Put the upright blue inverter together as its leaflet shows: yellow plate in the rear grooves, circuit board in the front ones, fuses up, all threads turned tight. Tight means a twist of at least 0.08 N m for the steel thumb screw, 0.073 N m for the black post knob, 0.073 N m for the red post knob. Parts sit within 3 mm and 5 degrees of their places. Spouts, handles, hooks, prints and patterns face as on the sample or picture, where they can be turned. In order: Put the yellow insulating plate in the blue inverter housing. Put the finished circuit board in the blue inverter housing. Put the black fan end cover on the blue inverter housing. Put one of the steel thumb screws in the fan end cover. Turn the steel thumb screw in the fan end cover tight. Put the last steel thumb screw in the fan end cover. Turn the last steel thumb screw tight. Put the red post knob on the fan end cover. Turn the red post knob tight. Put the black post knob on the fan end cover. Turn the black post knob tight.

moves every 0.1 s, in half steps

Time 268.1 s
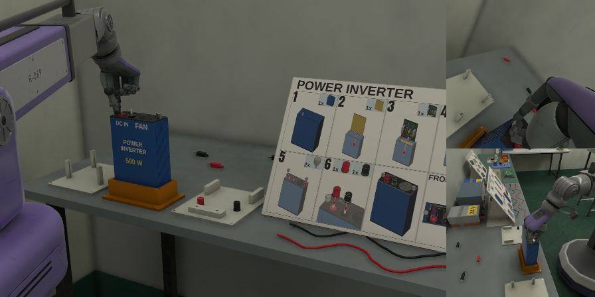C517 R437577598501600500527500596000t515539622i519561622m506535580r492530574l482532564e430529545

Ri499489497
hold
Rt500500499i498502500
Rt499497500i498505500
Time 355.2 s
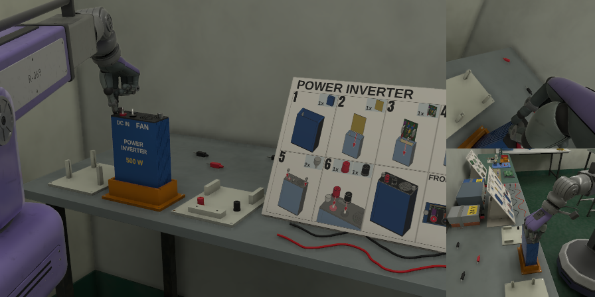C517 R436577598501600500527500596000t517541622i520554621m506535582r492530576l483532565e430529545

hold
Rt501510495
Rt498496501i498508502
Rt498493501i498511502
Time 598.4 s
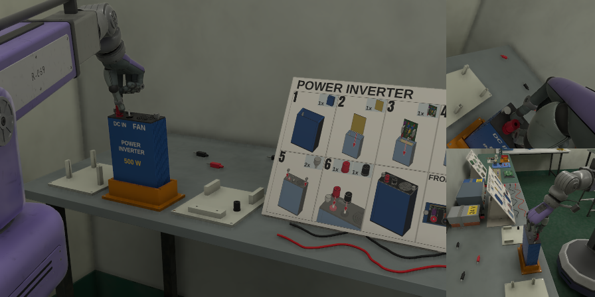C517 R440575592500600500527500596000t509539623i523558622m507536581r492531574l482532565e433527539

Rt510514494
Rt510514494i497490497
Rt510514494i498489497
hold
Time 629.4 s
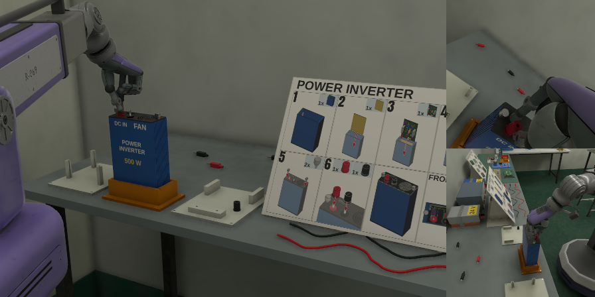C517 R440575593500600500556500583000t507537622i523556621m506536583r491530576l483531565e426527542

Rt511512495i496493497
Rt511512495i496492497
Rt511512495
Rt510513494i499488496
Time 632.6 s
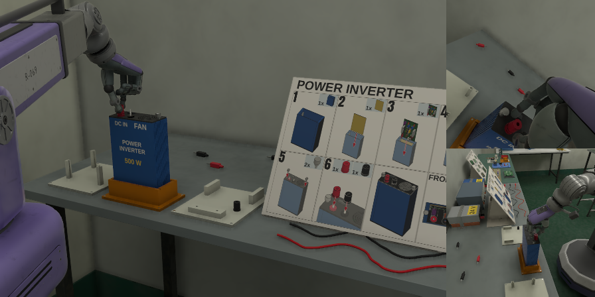C517 R440575593500600500556500583000t504534622i527562622m506535582r491530576l483531565e426527542

Rt503510499i499491499
Rt509513498i494488497
Rt511514497i494487496
Rt510509498i496493498
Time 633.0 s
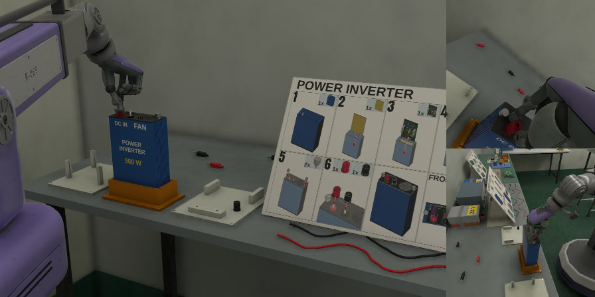C517 R440575593500600500556500583000t506538622i525555621m506536583r491530576l483531565e426527542

Rt510509497
Rt510510496i496493497
Rt510511495i496492497
Rt510511495i496491497
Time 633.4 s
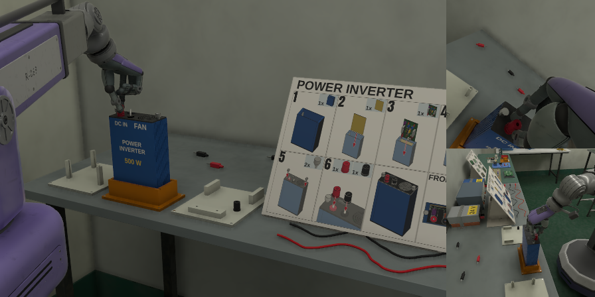C517 R440575593500600500556500583000t509537622i522558622m507535582r491530576l483531565e426527542

Ri496490497
Rt509513495
Ri498488496
Rt507514494
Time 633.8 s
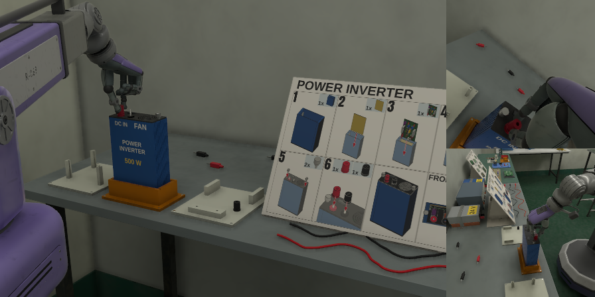C517 R440575593500600500556500583000t514535622i517560622m506535582r491530576l483531565e426527542

Rt502498499i498503500
Rt501496499i499506500
Rt500496499i501506500
Rt495498500i505503500
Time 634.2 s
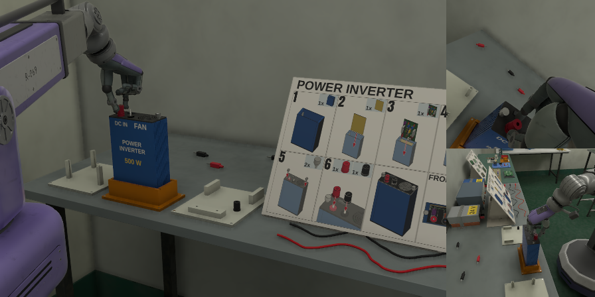C517 R440575593500600500556500583003t516532621i516565622m506535582r491530576l483531565e426527542

Rt490502500i510499500
Rt487506500i511495500
Rt492507500i508493500
Rt499508499i501492499
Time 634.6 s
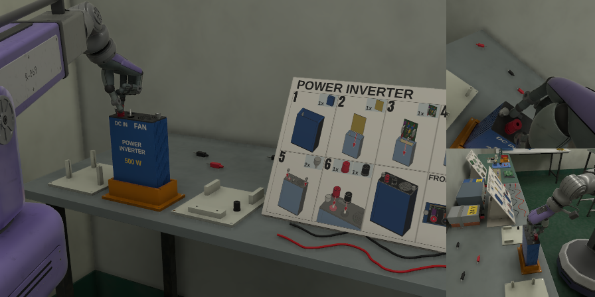C517 R440575593500600500556500583000t503535622i528561622m506535583r491530576l483531565e426527542

Rt507511498i496489497
Rt510514497i493486496
Rt510509499i495492498
Rt509509498
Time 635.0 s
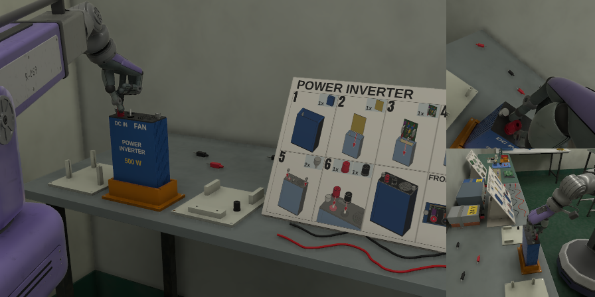C517 R440575593500600500556500583000t506538622i524556621m506536583r491530576l483531565e426527542

Rt510509497
Rt510510496i497493497
Rt510511495i496492497
Rt511512495i496491497
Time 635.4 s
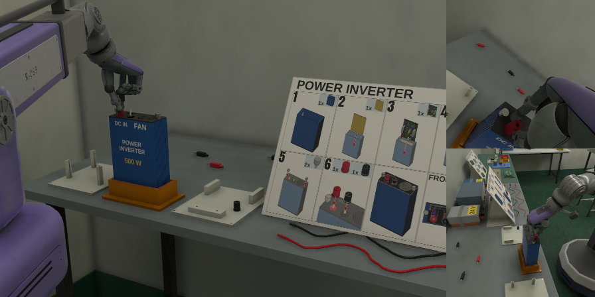C517 R440575593500600500556500583000t509537622i522558622m506535582r491530576l483531565e426527542

Ri496490497
Rt510513494
hold
Rt503500499i498503500
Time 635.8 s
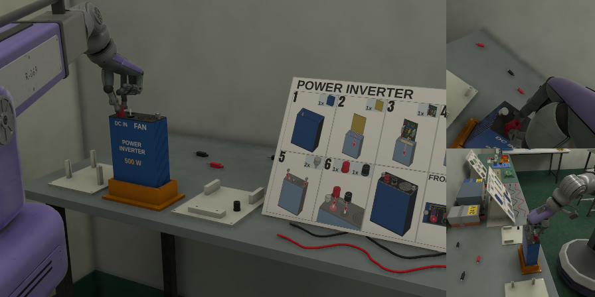C517 R440575592500600500556500583000t515535622i517559622m506535582r491530576l483531565e426527542

Rt502497499i499506500
Rt501496499i499507500
Rt498498500i503504500
Rt491501500i508500499
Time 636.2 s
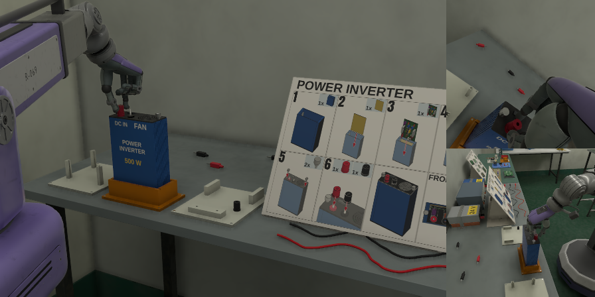C517 R440575593500600500556500583004t515531621i516566623m506535582r491530576l483531565e426527542

Rt488505500i512496499
Rt489507500i511494500
Rt496507500i505493500
Rt504509499i498490498
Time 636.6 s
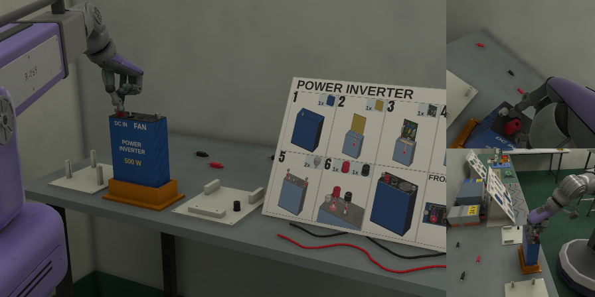C517 R440575593500600500556500583000t503536622i529561622m506535583r491530576l483531565e426527542

Rt509513497i493487496
Rt511510498
hold
Rt510509498i497493498
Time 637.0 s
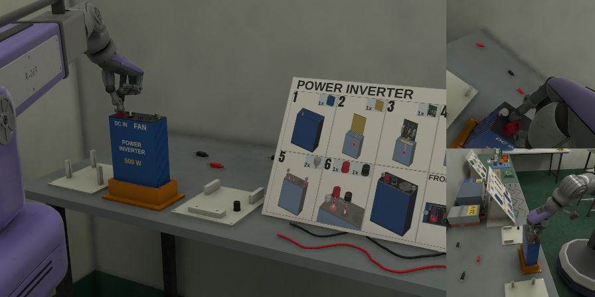C517 R440575593500600500556500583000t506538622i525556621m506536583r491530576l483531565e426527542

Rt510510497i496492498
Rt511510496
Rt511511495i496491497
Ri496491497
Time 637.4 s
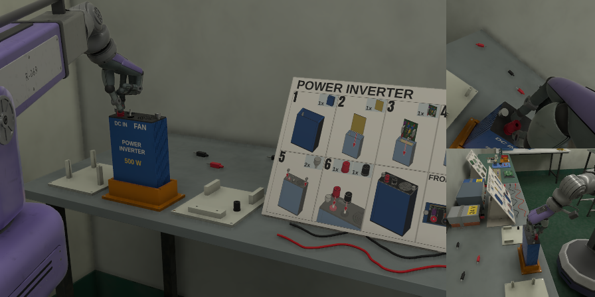C517 R440575593500600500556500583000t509537622i522558622m506535582r491530576l483531565e426527542

Rt511513495i497490497
hold
Rt505499499i498502500
Rt504497499i498505500
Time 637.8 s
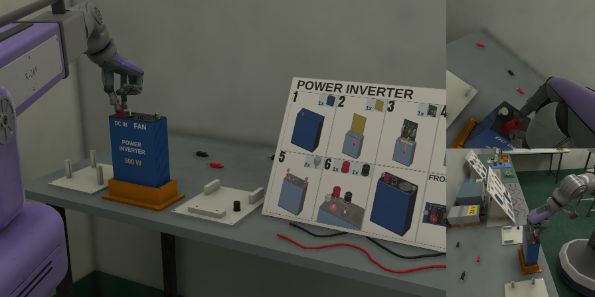C517 R440575593500600500556500583000t513535622i517560622m506535582r491530576l483531565e426527542

Rt503496499i498506500
Rt500497500i501504500
Rt494499500i506502500
Rt489503500i510498500
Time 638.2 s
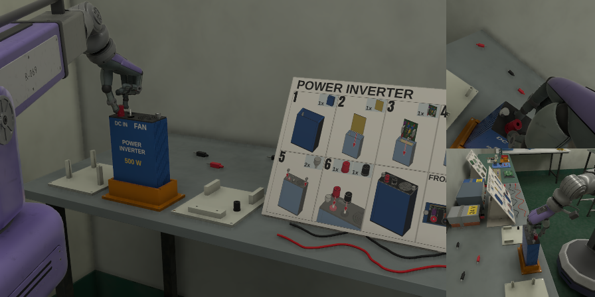C517 R440575593500600500556500583004t513531621i518565622m506535582r491530576l483531565e426527542

Rt488506500i511494500
Rt493507500i507493500
Rt501509499i501492498
Rt508512498i495488497
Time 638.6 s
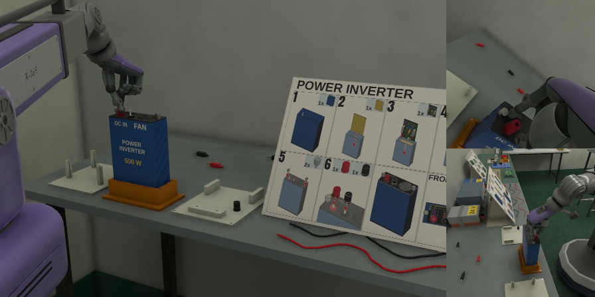C517 R440575593500600500556500583000t503536622i528559622m506535583r491530576l483531565e426527542

Rt510514497i493486496
Rt510509498i495492497
hold
Rt510510497i497493498
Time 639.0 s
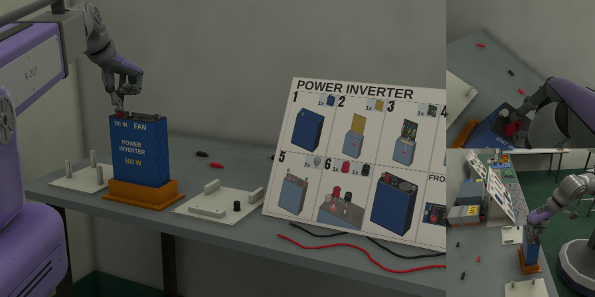C517 R440575593500600500556500583000t507537622i524556621m506536583r491530576l483531565e426527542

Rt510511496i496493498
Rt510512495i496492497
Rt510512495
Rt509513494i497489496
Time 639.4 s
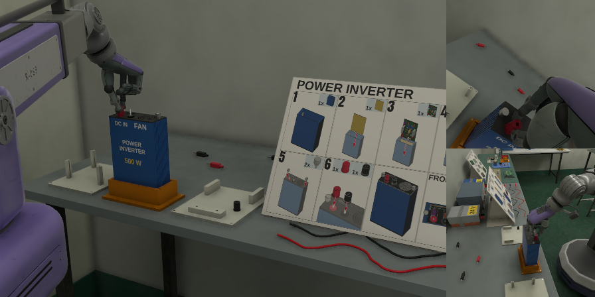C517 R440575593500600500556500583000t511536622i520559622m506535582r491530576l483531565e426527542

Rt509513494
hold
Rt502499499i499503500
Rt501496499i499506500
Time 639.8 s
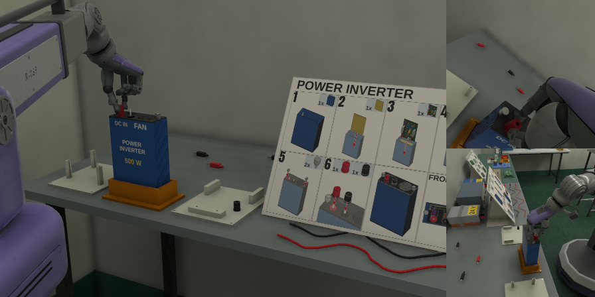C517 R440575592500600500556500583000t515534622i516561622m506535582r491530576l483531565e426527542

Ri500506500
Rt496498500i504503500
Rt490501500i509499500
Rt487505500i511495500
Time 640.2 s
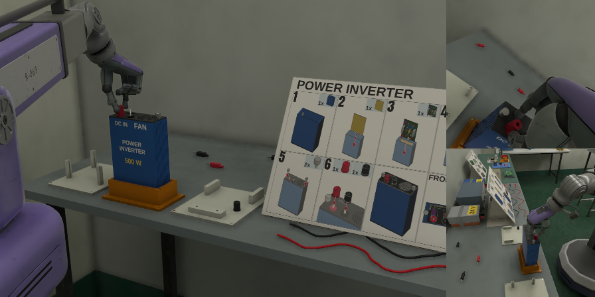C517 R440575593500600500556500583003t511531621i520565622m506535582r491530576l483531565e426527542

Rt490506500i510494500
Rt498508500i503493500
Rt506510499i497490498
Rt510514497i493486496
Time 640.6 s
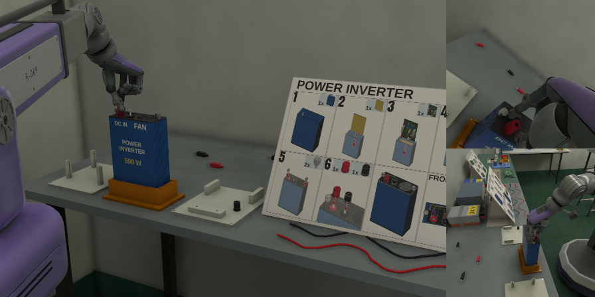C517 R440575593500600500556500583000t504537622i528557622m506536583r491530576l483531565e426527542

Rt511510498i495491497
Ri496493498
Rt509509497
Rt510510496i496492497
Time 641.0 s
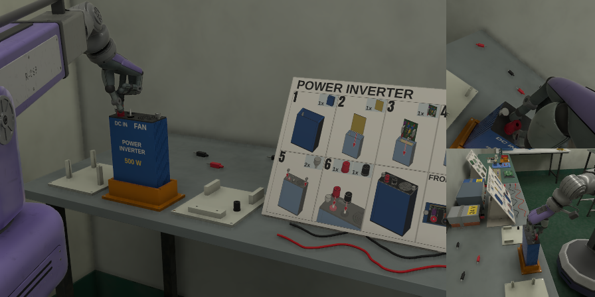C517 R440575593500600500556500583000t507538622i524556622m507536583r491530576l483531565e426527542

Ri496492497
Rt511511495i496491497
Rt510512495i496490497
Rt510513494
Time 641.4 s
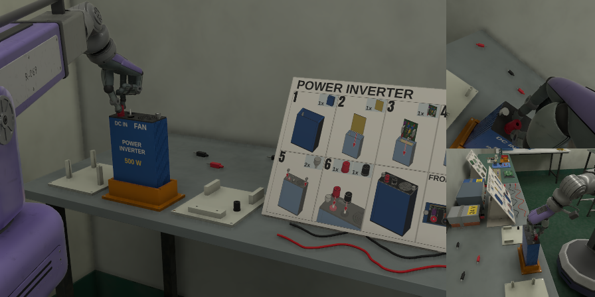C517 R440575593500600500556500583000t511536622i519560622m506535582r491530576l483531565e426527542

hold
Rt503500499i498502500
Rt502497499i499505500
Rt501496499i499506500
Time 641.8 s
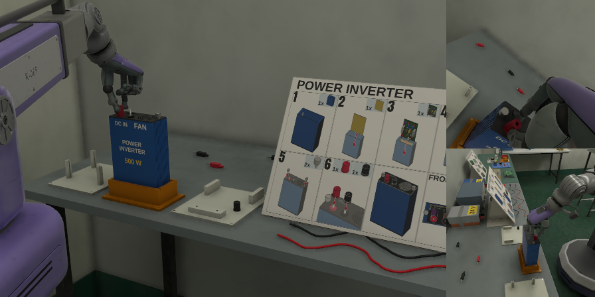C517 R440575592500600500556500583000t515533622i516562622m506535582r491530576l483531565e426527542

Rt499498500i502504500
Rt493500500i507501499
Rt488504500i511497499
Rt488507500i511494500
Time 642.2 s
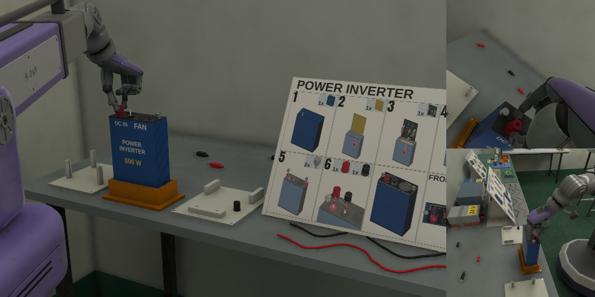C517 R440575593500600500556500583002t509532621i523564622m506535582r491530576l483531565e426527542

Rt494507500i506494500
Rt503509499i499491499
Rt509513498i494488497
Rt510514497i493486496
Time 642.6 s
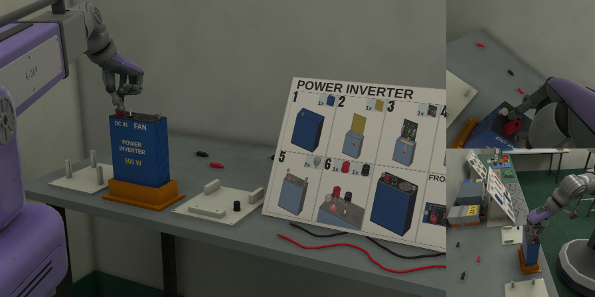C517 R440575593500600500556500583000t505538622i527556622m506536583r491530576l483531565e426527542

Rt510509498i496492497
Ri497493498
Rt511510497i497494498
Rt511511496i496493498
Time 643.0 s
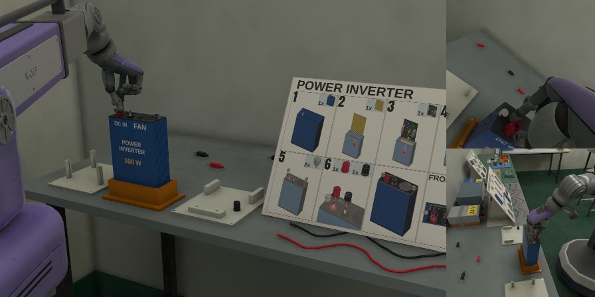C517 R440575593500600500556500583000t507537622i524556621m506536583r491530576l483531565e426527542

Rt511511495i496492497
Rt511512495i496492497
Rt511513494
hold
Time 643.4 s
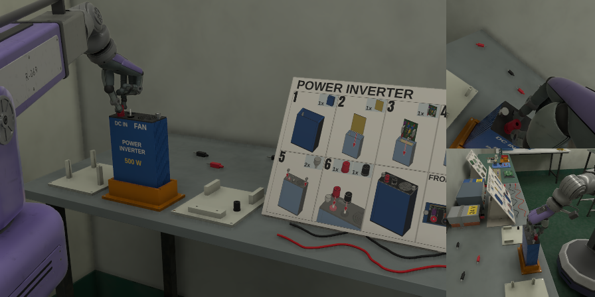C517 R440575593500600500556500583000t512536622i518560622m506535582r491530576l483531565e426527542

hold
Rt503497500i498503500
Rt502495500i498506500
Rt501495500i500505500
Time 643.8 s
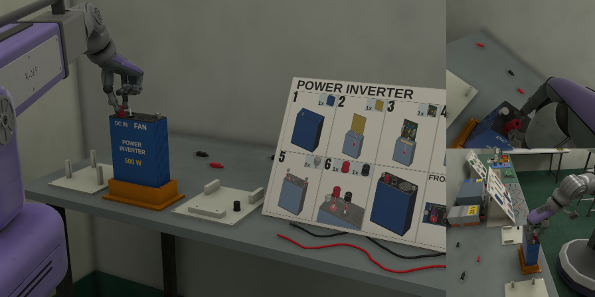C517 R440575592500600500556500583001t515533622i516563622m506535582r491530576l483531565e426527542

Rt496498500i505503500
Rt490502500i510499500
Rt488506500i511495500
Rt492507500i508493500
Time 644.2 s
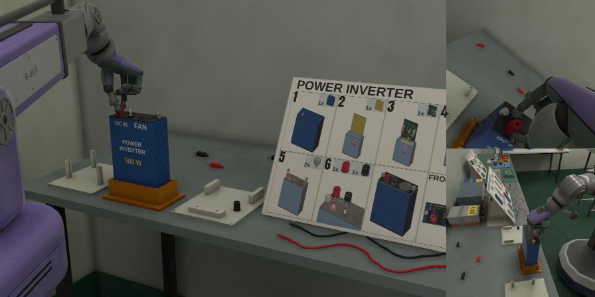C517 R440575593500600500556500583001t506533622i526564622m506535582r491530576l483531565e426527542

Rt499508499i501492499
Rt506511498i496489498
Rt510514497i494486496
Rt510510498i495491497
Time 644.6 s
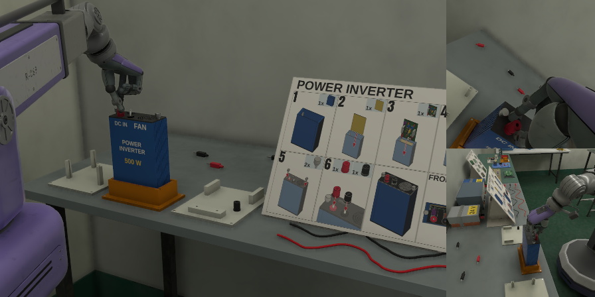C517 R440575593500600500556500583000t506538622i526555621m506536583r491530576l483531565e426527542

Rt510509498
Rt510510497i496493498
Rt510511496
Rt510512495i496492497
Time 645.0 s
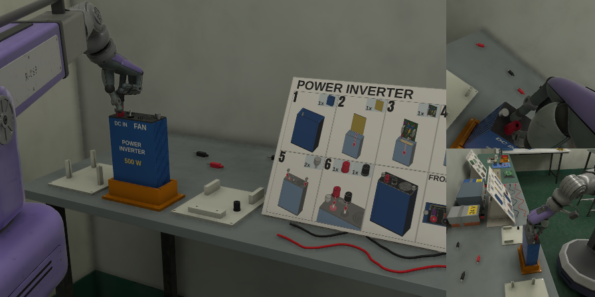C517 R440575593500600500556500583000t508537623i523556622m507535582r491530576l483531565e426527542

Rt510512495i496491497
Rt510512494i496490496
Rt510513494
hold
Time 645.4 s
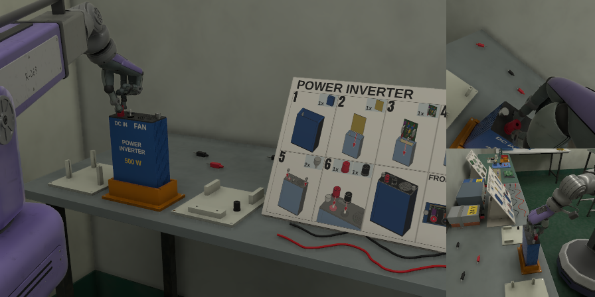C517 R440575593500600500556500583000t510537621i518559622m506535582r491530576l483531565e426527542

Rt505498500i498503500
Rt505495500i498506500
Rt505494500i499506500
Rt500497500i503504500
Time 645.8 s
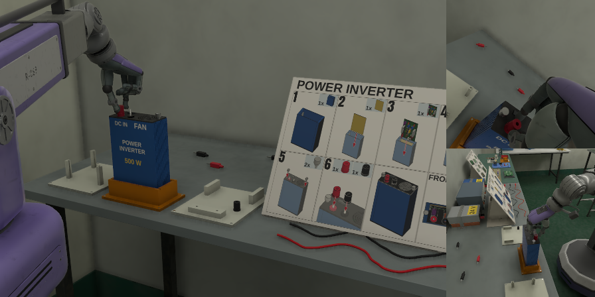C517 R440575593500600500556500583002t515532621i516564622m506535582r491530576l483531565e426527542

Rt492500500i508500500
Rt488505500i511496500
Rt489507500i510494500
Rt496508500i504493500
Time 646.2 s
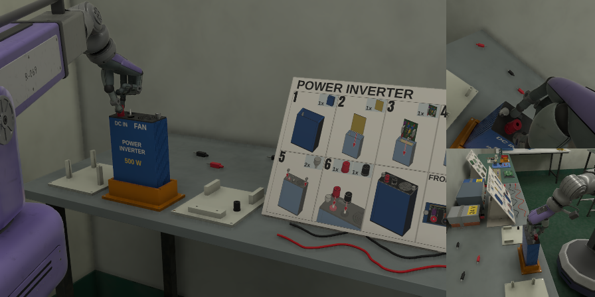C517 R440575593500600500556500583000t504535621i528562622m506535582r491530576l483531565e426527542

Rt504510499i498491499
Rt509513497i494487496
Rt511510498i494490497
hold
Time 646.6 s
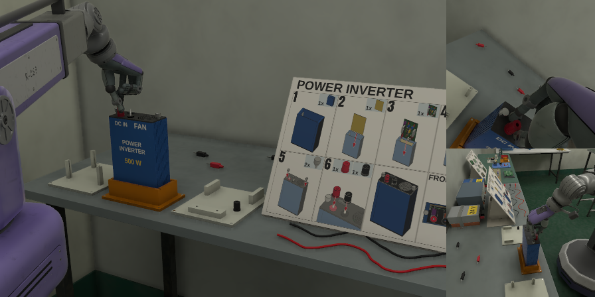C517 R440575593500600500556500583000t507538622i525556621m506536583r491530576l483531565e426527542

Rt509509497
Rt510510496i497492497
Ri496492497
Rt511511496i496491497
Rt512511495i496491497
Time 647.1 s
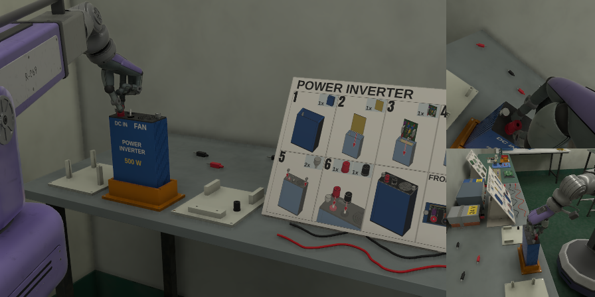C517 R440575593500600500556500583000t508537621i521558622m507535582r491530576l483531565e426527542

Rt512512495i497490497
hold
Rt508512495
Rt508507497i499494498
